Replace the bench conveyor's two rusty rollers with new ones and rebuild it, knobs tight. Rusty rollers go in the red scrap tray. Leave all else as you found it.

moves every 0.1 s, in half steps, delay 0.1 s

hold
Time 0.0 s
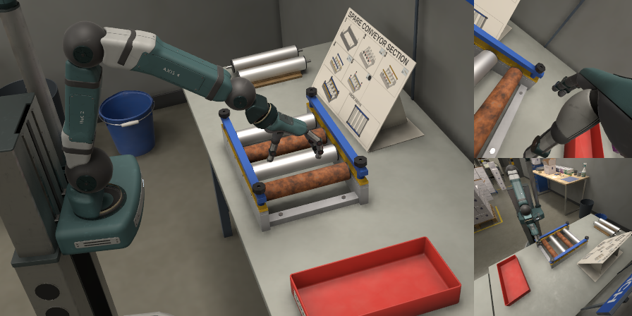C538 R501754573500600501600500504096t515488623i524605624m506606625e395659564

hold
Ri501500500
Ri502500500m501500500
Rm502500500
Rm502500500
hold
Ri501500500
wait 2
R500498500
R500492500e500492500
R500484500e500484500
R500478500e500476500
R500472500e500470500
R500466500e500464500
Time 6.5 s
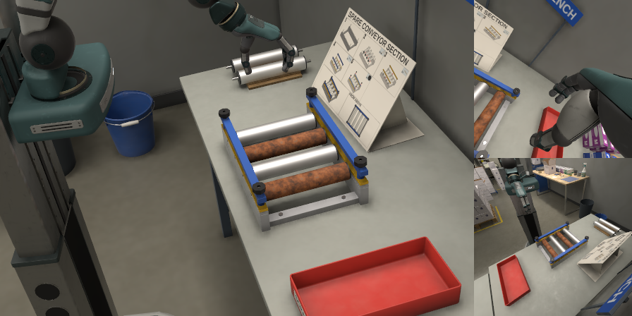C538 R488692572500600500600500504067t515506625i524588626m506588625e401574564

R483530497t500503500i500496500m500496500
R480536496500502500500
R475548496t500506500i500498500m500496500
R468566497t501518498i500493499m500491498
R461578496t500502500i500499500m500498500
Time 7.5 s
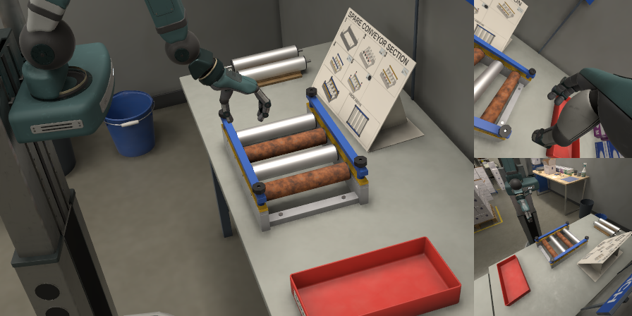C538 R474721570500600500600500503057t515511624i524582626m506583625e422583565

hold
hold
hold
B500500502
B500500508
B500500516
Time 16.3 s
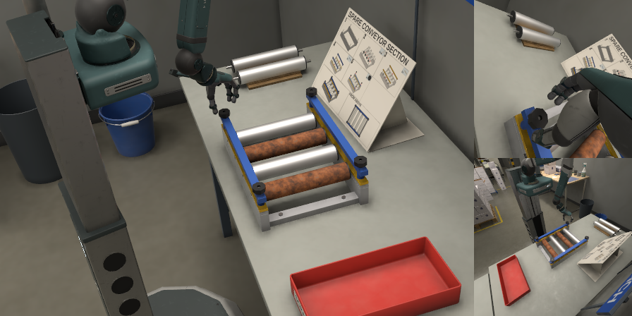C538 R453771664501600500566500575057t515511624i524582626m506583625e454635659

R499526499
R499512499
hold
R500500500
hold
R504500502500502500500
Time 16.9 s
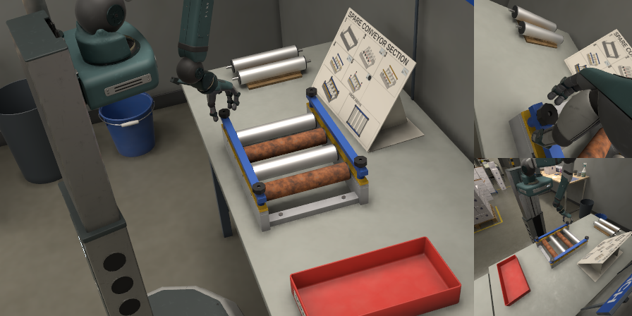C538 R453775664500600500566500575057t515511624i524582626m506583625e454638659

R528500509500506500500
R548500516500508500500
R548500516500506500500
R536498515500504500500t500504500
R525498524t500509500
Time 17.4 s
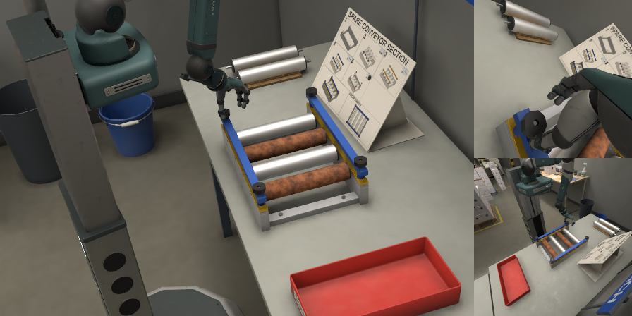C538 R462776667500600500570500572066t512502624i524582626m506583625e457636656

R516498532500498500500t503512501
R504498534501494499500t508513501
R492498529501492499500t512512501
R479500522500492500500t516508501
R471502510500494500500t515501501
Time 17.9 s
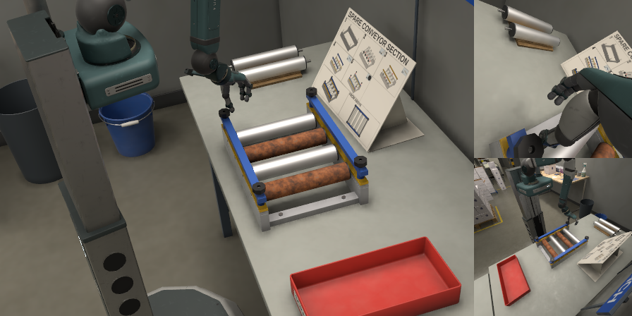C538 R461775675500600500565500576049t514519624i524582626m506583625e453635659

R470500498500494500500t509497500
R472500488t504495500
R478500479t501492500
R487500474500502500500t497492500
R498502469500506500500t495491501
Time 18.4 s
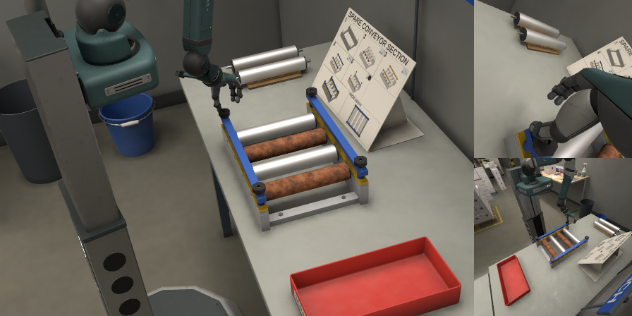C538 R455775672500600500563500577051t525517624i524582626m506583625e452636661

R510502469500508500500t493491501
R522500477500510500500t492492501
R530500486500508500500t491497500
R531500498500506500500t489502500
R529500511t488507499
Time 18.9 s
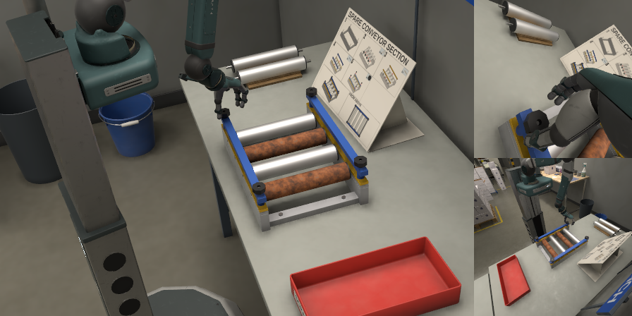C538 R460775666499600500569501572068t519500624i524582626m506583625e457636657

R525498524t490511500
R517498530501498499500t495514500
R506498533501494499500t502514500
R492500532500492500500t507513501
R479500525500492500500t511509501
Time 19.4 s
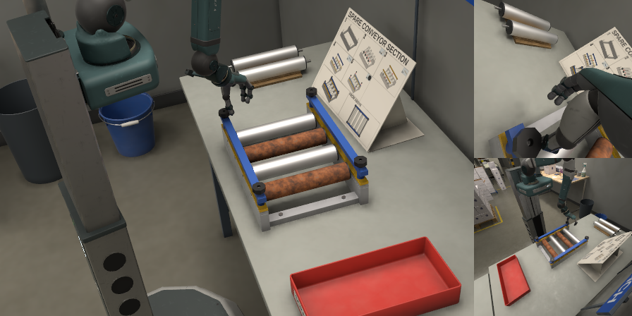C538 R463775673500600500567500575052t504515623i524582626m506583625e454635658

R473500512500492500500t512502501
R469500499500494500500t512497501
R471502489500496500500t510492501
R477502478t507489501
R486502470500502500500t502487501
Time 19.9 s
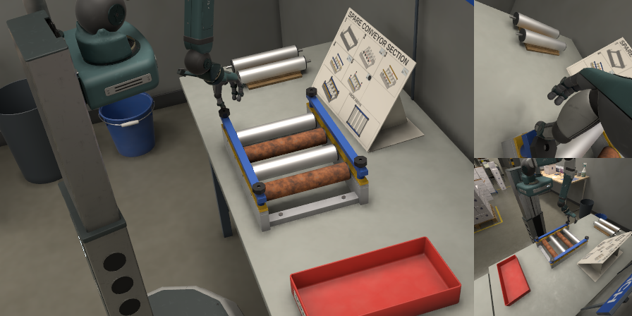C538 R456775673500600500563500578046t522522623i524582626m506583625e451635661

R498502466500506500500t497485501
R511502468500508500500t494486501
R521500475500510500500t493489500
R527500485500510500500t491496500
R531500498t490501500
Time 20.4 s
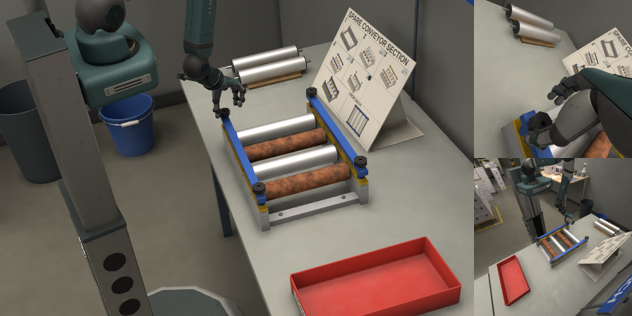C538 R459775666499600500569500573067t522501624i524582626m506583625e456636657

R529500511500502500500t489506500
R526500522501500499500t490509500
R517498530501498499500t495512500
R504498534501494499500t501513500
R492498532500492500500t507513501
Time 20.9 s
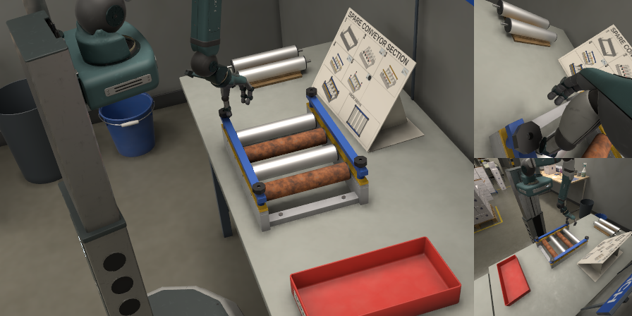C538 R463775671500600500568500573062t501506622i524582626m506583625e455635658

R481500523500492500500t512511501
R473502512500492500500t513504502
R469502499500494500500t513498502
R469502488t512493502
R475502476t509489501
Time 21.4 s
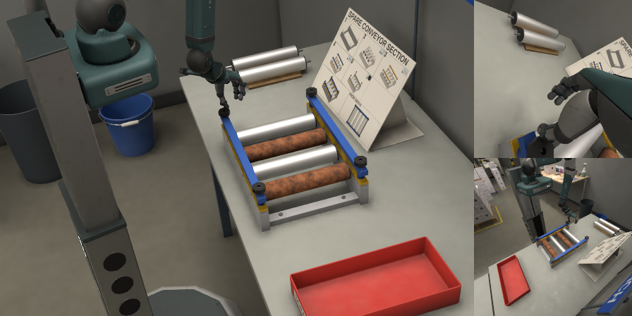C538 R457775675500600500563500578045t517523624i524582626m506583625e451635661

R486502470500502500500t504487501
R500502467500506500500t498486500
R508502471500508500500t495488500
R509500481t494490500
R504500493t493495500
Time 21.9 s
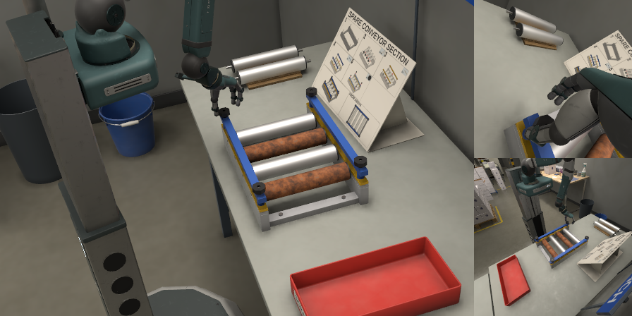C538 R456775667500600500566500575062t524506624i524582626m506583625e454636659

Rt491499500
Rt490502500
R501500499500500500500t490505500
R514498495500504500500t493506500
R526498492500508500500t496507500
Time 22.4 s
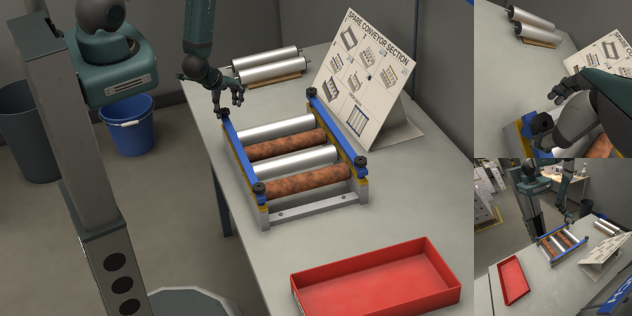C538 R458775667500600500567500574064t513504624i524582626m506583625e455636658

R530498500501506499500t498508500
R529498511501504499500t499509500
R523500522500500500500t501510500
R513500529500498500500t503510500
R502498531500494500500t507510500
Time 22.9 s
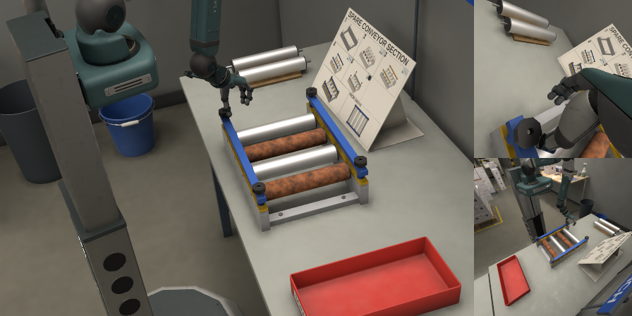C538 R463775670500600500569500572058t505510623i524582626m506583625e456635657

R490498531500492500500t510508500
R479500522500492500500t512503501
R473500512500492500500t511498501
R469502499500494500500t509494501
R471502489t506492501
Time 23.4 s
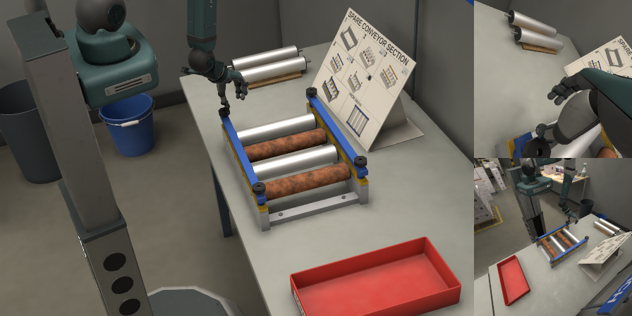C538 R458774675500600500563500578047t518521623i524582626m506583625e451634661

R475502479t503489501
R484502471500502500500t499488501
R497502467500506500500t496487501
R510500469500508500500t494489500
R521500475500508500500
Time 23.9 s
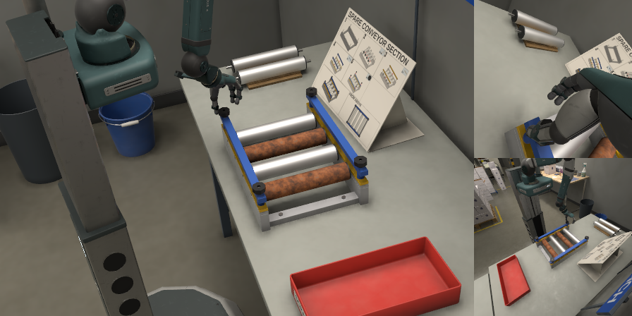C538 R456774668500600500566500575061t525507625i524582626m506583625e454636659

R527500485501508499500t491498500
R531500498501506499500t490502500
R529500511500504500500t490506500
R525500521500500500500t492510500
R517498530501496499500t497513500
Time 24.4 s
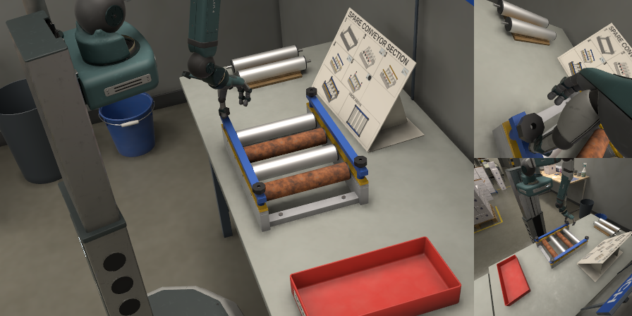C538 R463775668500600500570500572067t509500623i524582626m506583625e457635656

R504498534501494499500t502514500
R492498532500492500500t508513501
R478500523500492500500t512509501
R470502512500492500500t512502501
R469502499500494500500t510497501
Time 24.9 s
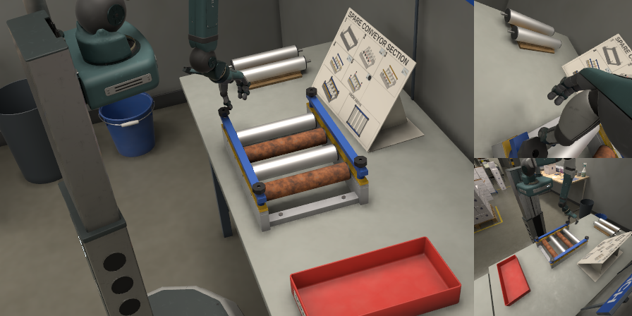C538 R460774675500600500564500577048t513520623i524582626m506583625e452634660

R472502488t506494501
R477502478t503492501
R485502473500502500500t499491501
R498500469500506500500t496491501
R508500471500508500500t493498500
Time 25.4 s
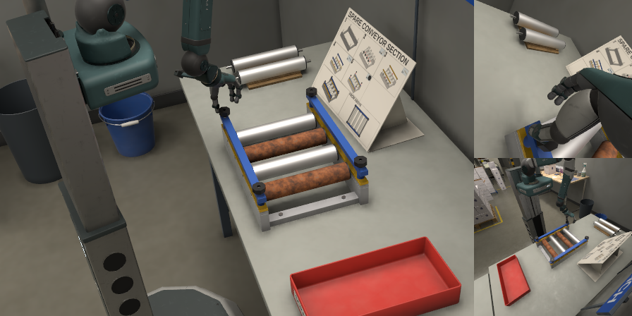C538 R455774670500600500565500576058t523510625i524582626m506583625e453635660

R501500475t493510499i500498500m500498500
R489500480t495522497i500493499m500493499
R485500484t499532494i499487499m500487498
R488500487t502540488i499482497m500483496
Rt498494501i500502500m500501501
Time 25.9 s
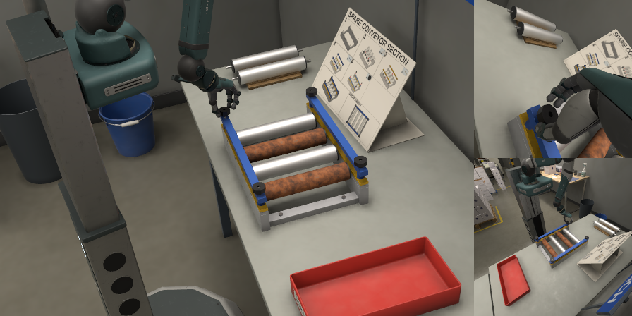C538 R453774664500600500566500575029t517528623i523571625m506572623e454637659

Rt497486502i501507501
Rt497483502i501508501m501507502
Rt499491501i501503501m500503501
Rt500509500i500494500m500494500
Rt501515500i500488500m500488500
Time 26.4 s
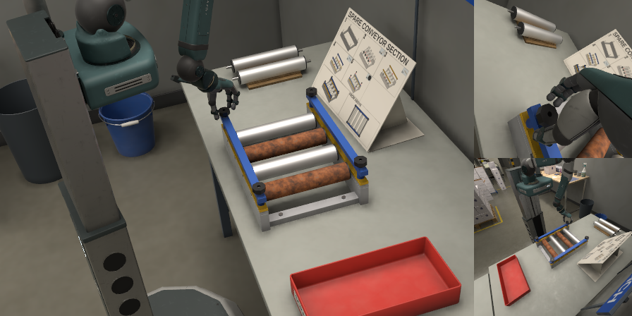C538 R453774664500600500566500575048t515514625i524577626m506577625e454637659

Rt500515500i500487500m500488500
Rt500502499i500494500m500495500
R500500500t501506498i499500499m500500499
Rt502515495i499497498m500497497
Rt502522494i499493498m500494497
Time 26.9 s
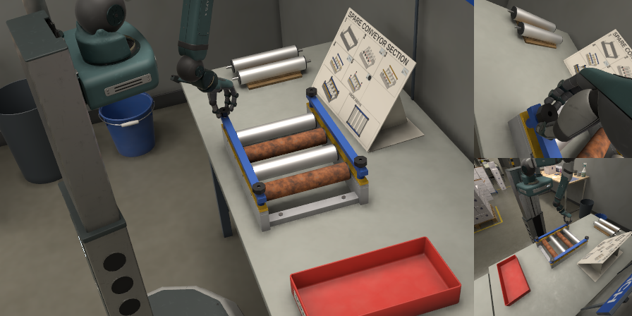C538 R453774664500600500566500575029t515525624i524569625m506569625e454637659

Ri499492498m500493497
R501498501i499490498m500491498
R501486501m499491497
R500472503
R496468507500498500500t502520494
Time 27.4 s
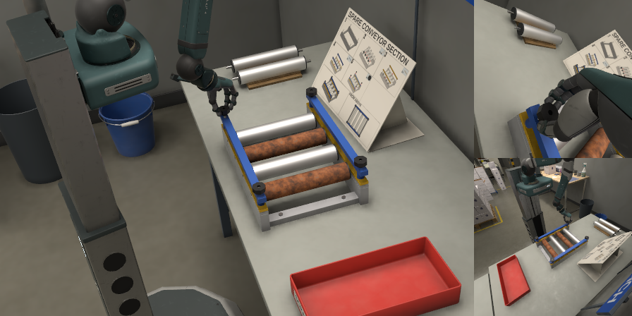C538 R453771664500600500566500575027t515526624i524568625m506568625e454634659

R492468518500494500500
R485476536500488500500
R480484549500484500500
R481492545500486500500
R487496536500490500500
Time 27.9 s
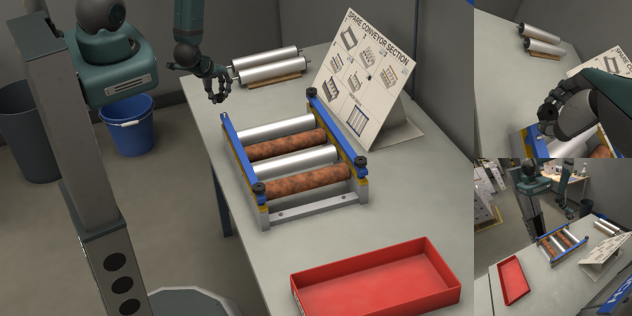C538 R449766673500600500558500581027t515526624i524568625m506568625e446627662

R489498538501492501500
R490500542501492501500
R490506539500492500500
R493512537500492500500
R493532537500492500500
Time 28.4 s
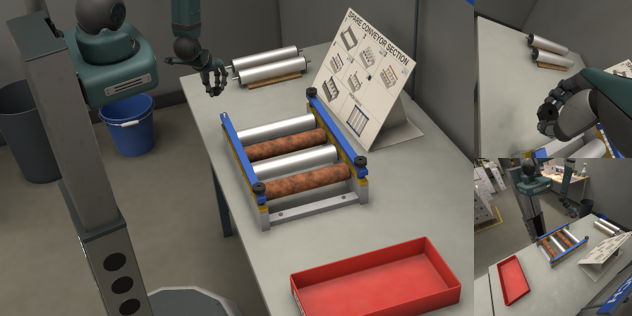C538 R447767683500600500552500585027t515526624i524568625m506568625e441627665

R493552542500492500500
R493574548500492500500
R491586549501492501500
R491592546503492500500
R493590542501494499500
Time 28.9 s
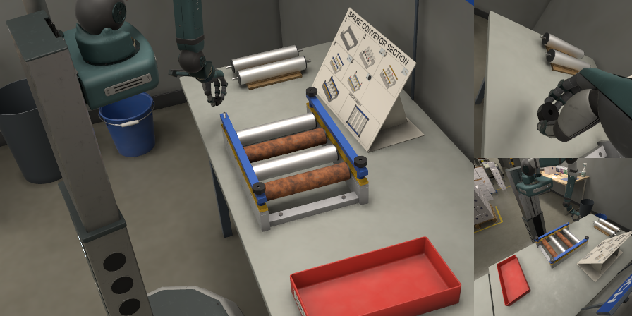C538 R445787696500600500545500589027t515526624i524568625m506568625e437647672

R495580527500496500500
R497568514
R498548504t501519495i498490497
R500530500t501514497i499492498m500494498
R500514500t500505499i500497499m500498499
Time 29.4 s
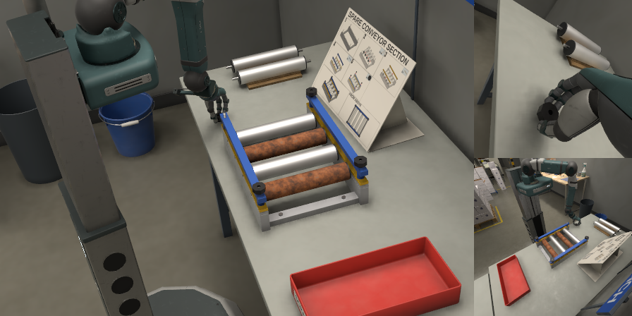C538 R444804700500600500544500590027t515526624i524568625m506568625e436663673

Rt500499500i500501500m500501500
Rt501497500i500504500m500503500
Rt501496500i500505500m500505500
Rt501493500i500508500m500508500
Ri500505500m501505500
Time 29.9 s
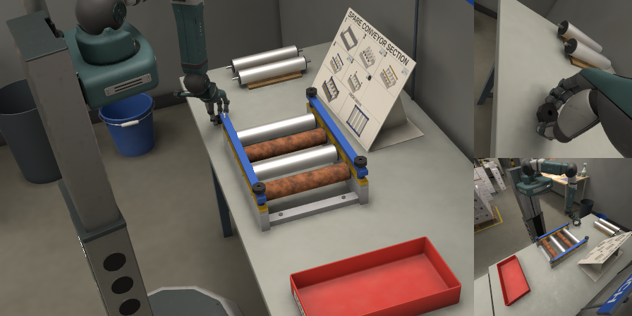C538 R444804700500600500544500590037t515521624i524574625m506574625e436663673

Rt500496500
hold
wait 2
R501484499t500497500i500502500m500503500
R504464499t500495500i500504500m500505501
R516442499500504500500
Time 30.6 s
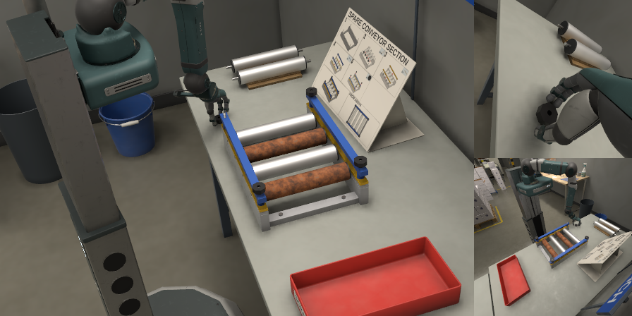C538 R445802700500600500544500590046t515516624i524577625m507577625e436660673

R530426500500506500500i500503500
R547416500500510500500m500501500
R558410501500512500500t500499500i500502500m500501500
R564410498500514500500t500499500
R567414495500514500500t500498500m500501500
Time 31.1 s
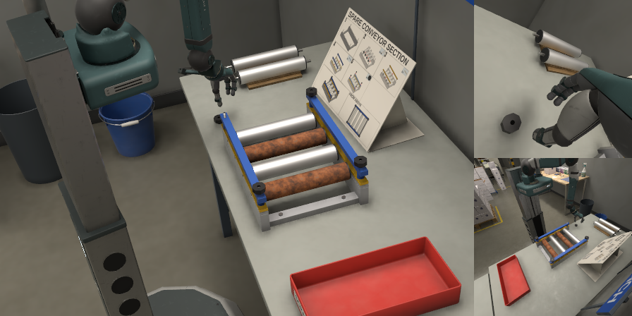C538 R456780700500600500551500586054t515513624i524581625m507581626e442637668

R568426494499514501500
R570438495499512501500t500499500
R560460494500510500500
R550480492500510500500i500501500m500501500
R546494490500508500500
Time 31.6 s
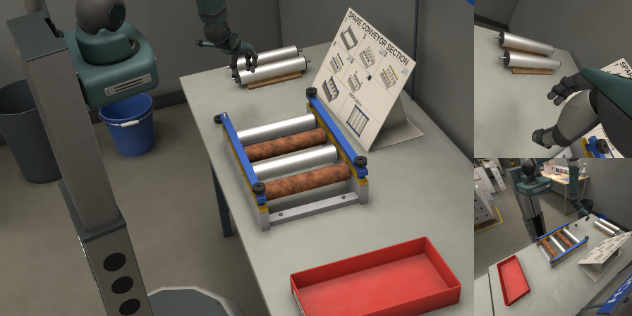C538 R472764699500600500561500579056t515511624i524582625m507582626e448625660

R548498490500508500500
R559500487500512500500
R566500483500512500500
R554500482500510500500
R543500485500508500500
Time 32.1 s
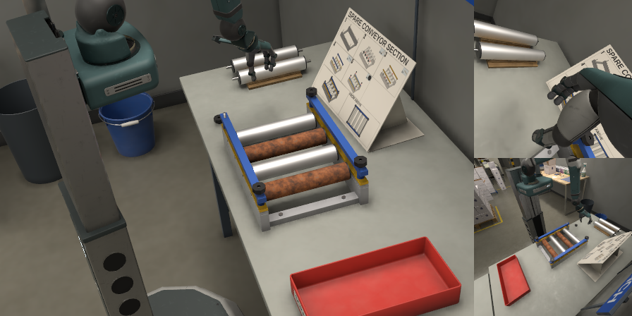C538 R487764696500600500569500573057t515511624i524583625m507583626e454626655

R544502483501508499500
R555504479501510499500
R573508467500514500500
R588512459500518500500
R592514455500518500500
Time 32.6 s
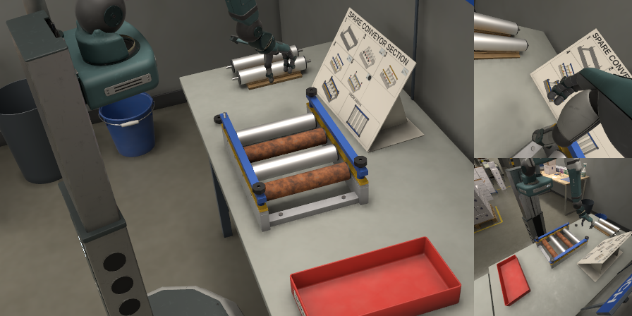C538 R503765690500600500576500565057t515511624i524583625m507583626e462630648

R587516455500516500500
R566524463500512500500
R545530475501508499500
R525534485501504499500
R510534493
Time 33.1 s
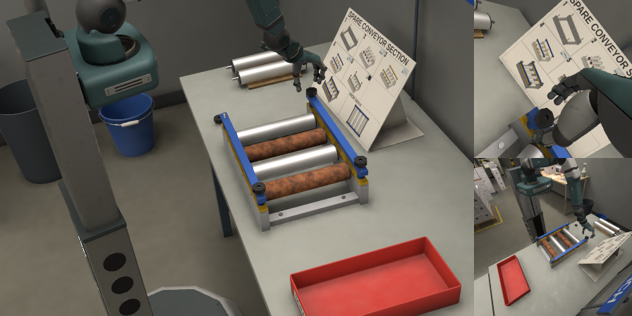C538 R520772681500600500584500555057t515511624i524583625m507583626e469639643

R503522497
hold
hold
R499498499500500500500
R503500500
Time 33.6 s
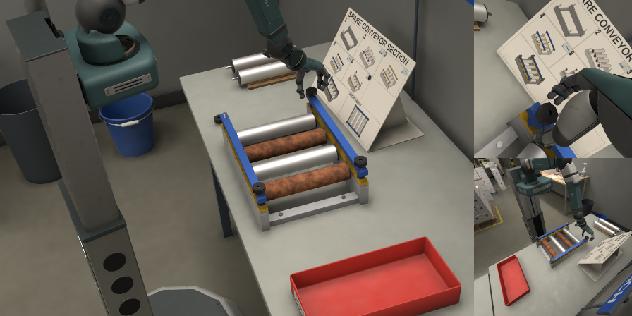C538 R521775681500600500584500555057t515511624i524583625m507583626e470642643

R528500504500502500500
R549498506500504500500
R548498505500504500500
R539498507
R529498517t501508501
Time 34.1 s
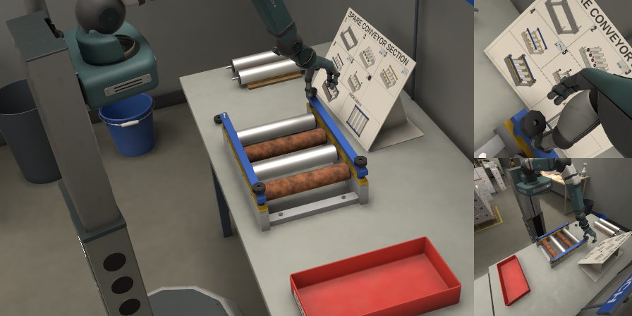C538 R530775682499600500585501553064t512504624i524583625m507583626e471646641

R520498525t503510501
R509498530501498499500t507511501
R499500531501496499500t511511501
R485502528500496500500t515506501
R472502520500496500500t515500501
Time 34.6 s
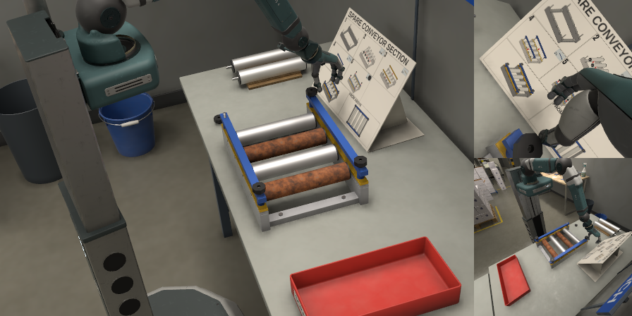C538 R532775690500600500583500556048t513520624i524583625m507583626e470648644

R470502506t510495500
R471500492500498500500t505493500
R475500485500500500500t497494500
R480502478t493493500
R491500473500504500500t491493500
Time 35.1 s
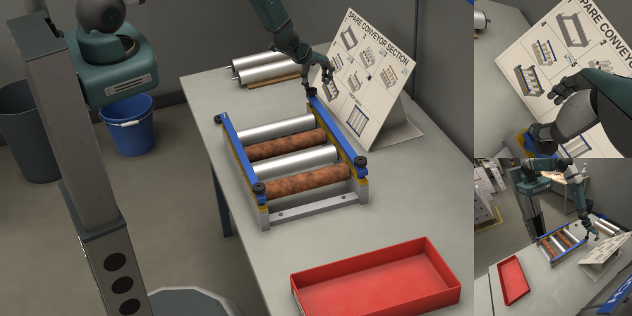C538 R525775688500600500582500557054t523514624i524583625m507583626e469645645

R503500468500506500500t489494500
R517498471500506500500t488496500
R526498478500504500500t488501500
R529500493500502500500t490505499
R531500504500502500500t494507500
